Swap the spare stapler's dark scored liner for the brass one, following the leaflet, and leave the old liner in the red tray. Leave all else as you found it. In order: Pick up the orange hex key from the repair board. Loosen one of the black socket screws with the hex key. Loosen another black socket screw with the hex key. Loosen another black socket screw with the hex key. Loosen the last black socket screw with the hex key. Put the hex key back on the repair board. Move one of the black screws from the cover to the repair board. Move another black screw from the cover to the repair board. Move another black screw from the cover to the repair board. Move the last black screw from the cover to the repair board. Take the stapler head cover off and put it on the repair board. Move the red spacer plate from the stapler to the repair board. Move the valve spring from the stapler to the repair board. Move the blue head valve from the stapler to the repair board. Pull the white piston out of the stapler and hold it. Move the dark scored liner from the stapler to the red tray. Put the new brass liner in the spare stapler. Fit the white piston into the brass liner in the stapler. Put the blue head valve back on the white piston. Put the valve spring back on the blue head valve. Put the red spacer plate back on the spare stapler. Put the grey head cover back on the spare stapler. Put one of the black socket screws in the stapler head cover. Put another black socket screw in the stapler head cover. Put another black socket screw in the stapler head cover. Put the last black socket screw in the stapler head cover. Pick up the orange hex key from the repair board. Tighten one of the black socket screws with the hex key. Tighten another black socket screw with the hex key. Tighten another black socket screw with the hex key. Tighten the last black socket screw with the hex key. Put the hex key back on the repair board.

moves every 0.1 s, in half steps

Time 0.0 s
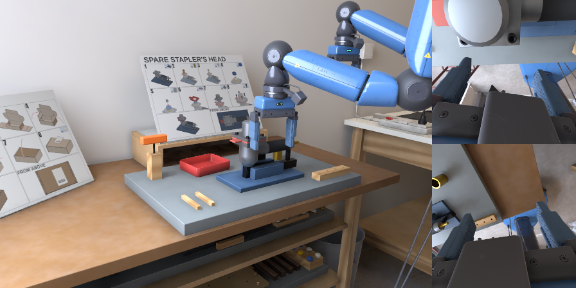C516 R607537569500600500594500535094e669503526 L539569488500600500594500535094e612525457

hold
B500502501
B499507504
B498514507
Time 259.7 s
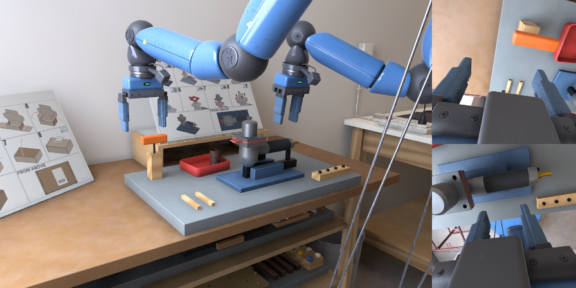C516 R554557508492599510583501556040e628524473 L455558492500600500583500555094e515509439

R592546518493500495484
R590552517495502494500
R586558517495502494500
R582566515493500495500
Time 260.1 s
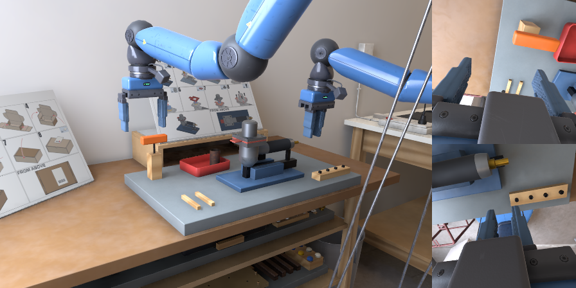C516 R574568513496600505583501555024e642525467 L455558492500600500583500555094e515509439

R572574513493500495500
R555578510495500494500
R539572506496500496500
R521556504
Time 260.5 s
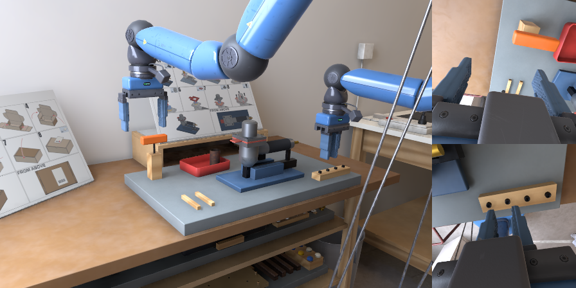C516 R587585515499600500583501556024e648525463 L455558492500600500583500555094e515509439

R506534501
R500514500
R500502500
hold
hold
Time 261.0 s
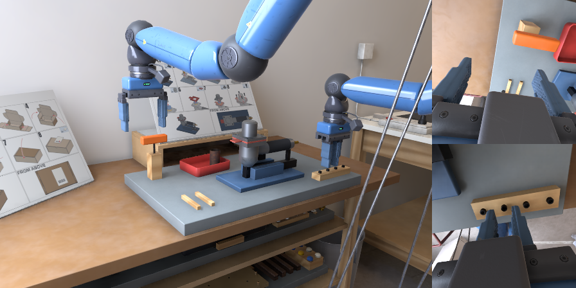C516 R588590515499600500583501555024e648525462 L455558492500600500583500555094e515509439

R500514500
R500526502500500498476
R500520502
hold
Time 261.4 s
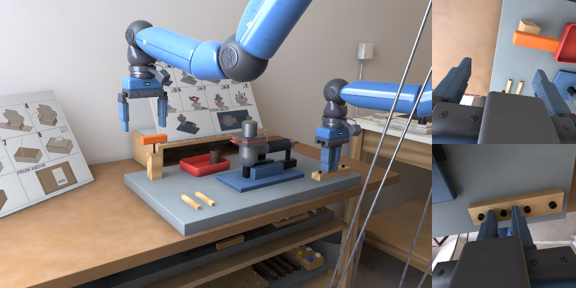C516 R588594515500600500583500555024e647525463 L455558492500600500583500555094e515509439

hold
hold
hold
hold
hold
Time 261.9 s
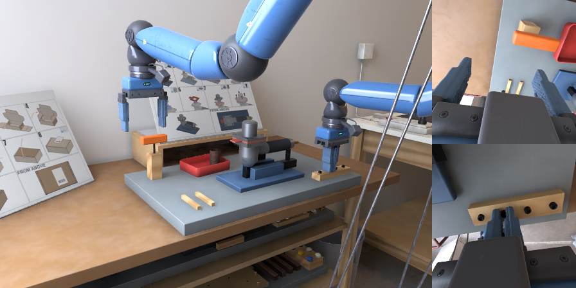C516 R588594515500600500583500555008e647525463 L455558492500600500583500555094e515509439

R500480500
R498462498500502500500
R485458488500506500500
R467456475500510500500
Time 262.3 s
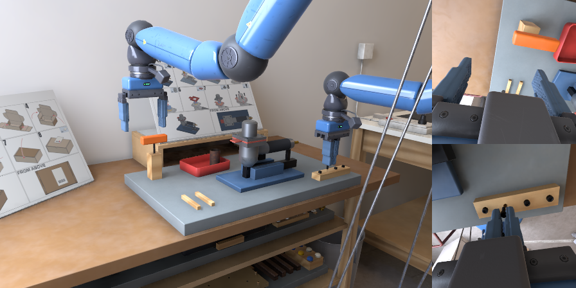C516 R586587514500600500584500554008e647525463 L455558492500600500583500555094e515509439

R450448465500516500500
R439442458500524500500
R433440457498528500500
R429440459498530500500
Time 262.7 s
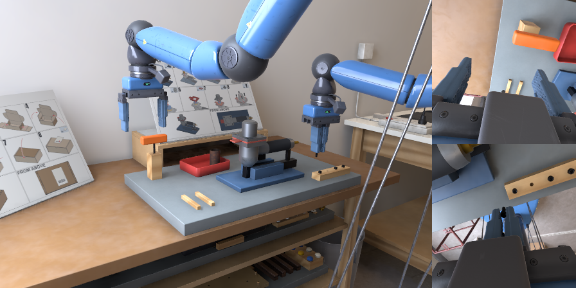C516 R573575506500600501592500539008e643525467 L455558492500600500583500555094e515509439

R426442464498530500500
R424442466498530502500
R420444468500530502500
R417448473500528502500
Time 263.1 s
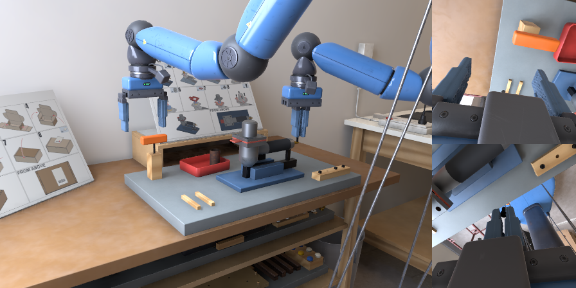C516 R556562498500600501599500516008e629524472 L455558492500600500583500555094e515509439

R413452479498528502500
R412456483498528502500
R410468487500528502500
R412482489500528500500
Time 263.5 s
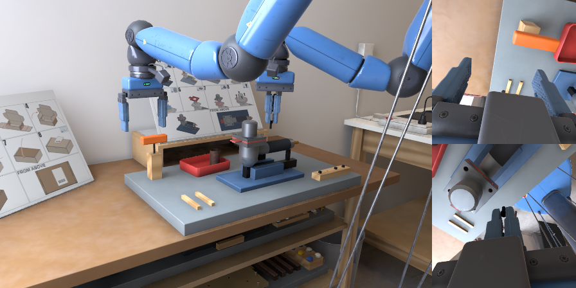C516 R536553494499600501600501494008e611519475 L455558492500600500583500555094e515509439

R429504493498522500500
R449522497498516500500
R472532499500510500500
R490532499500504500500
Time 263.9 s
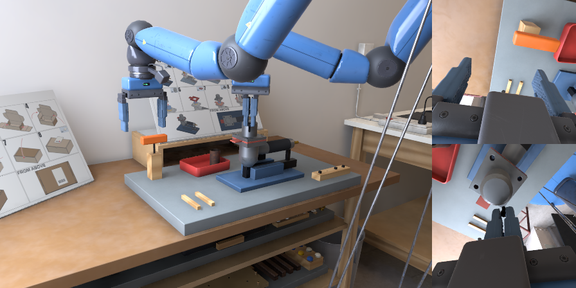C516 R524556493500600500598500481008e600514476 L455559492500600500583500555094e515509439

R500520500
hold
hold
hold
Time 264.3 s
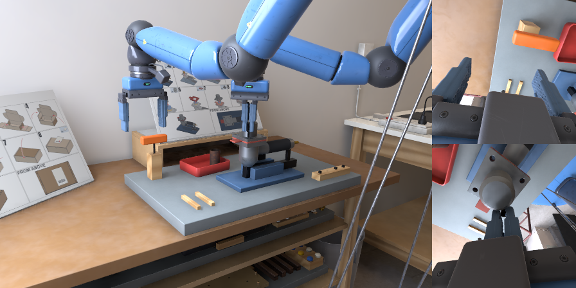C516 R524559493500600500598500480008e601515476 L455558492500600500583500555094e515509439

R500500500
R500502500
R500504502
R502506502
R502508500
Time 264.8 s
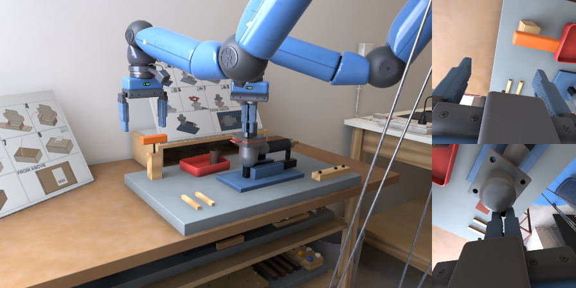C516 R524560493500600500598500480008e601515476 L455558492500600500583500555094e515509439

R500510500
R500510500
R500508500
R500506500
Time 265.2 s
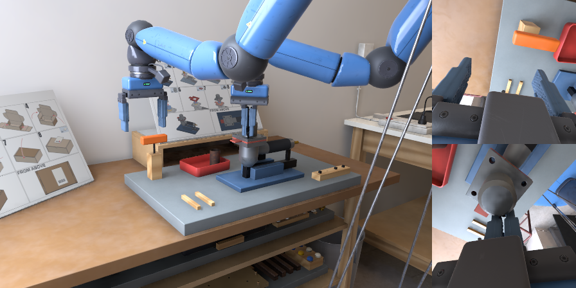C516 R524562493500600500598500480008e601515476 L455558492500600500583500555094e515509439

R500504500
R502504500
hold
hold
R500500500
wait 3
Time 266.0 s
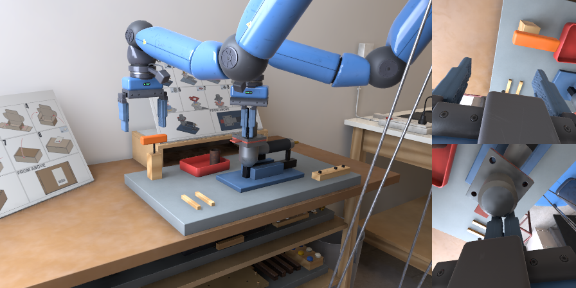C516 R524563493500600500598500480008e601515476 L455558492500600500583500555094e515509439

R500500500500500500516
hold
hold
hold
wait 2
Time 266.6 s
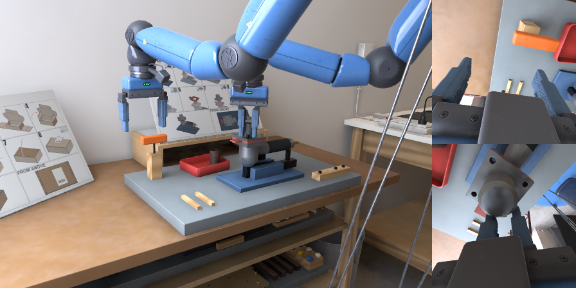C516 R524563493500600500598500480024e601515476 L455558492500600500583500555094e515509439

R502496500
R502490500
R504480498
R508458497502496502500
